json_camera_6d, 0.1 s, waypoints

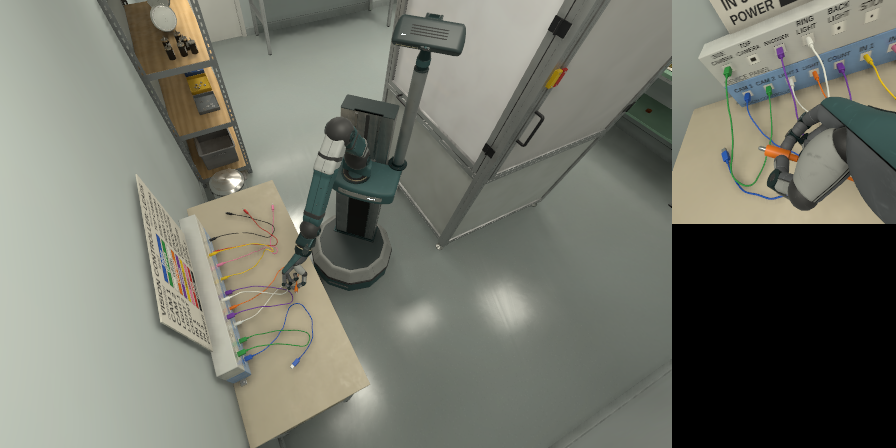R -143 247 1159, 29 96 6, -93 26 26, 0, tips 18 37 106, 19 60 107, 6 45 62. Base. Camera 1283, 1 -54 -84
{"arm": {"position": [-0.143, 0.247, 1.159], "rotation": [-0.236, 0.136, -0.962, -0.928, 0.263, 0.265], "gripper": 0.000, "thumb": [0.018, 0.037, 0.106], "index": [0.019, 0.060, 0.107], "middle": [0.006, 0.045, 0.062]}, "base": [0.000, 0.000, 0.000]}

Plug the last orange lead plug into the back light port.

{"arm": {"position": [-0.174, 0.213, 1.159], "rotation": [-0.431, 0.090, -0.898, -0.876, 0.197, 0.440], "gripper": 0.000, "thumb": [0.019, 0.046, 0.101], "index": [0.020, 0.052, 0.103], "middle": [0.006, 0.045, 0.063]}, "base": [0.000, 0.000, 0.000]}
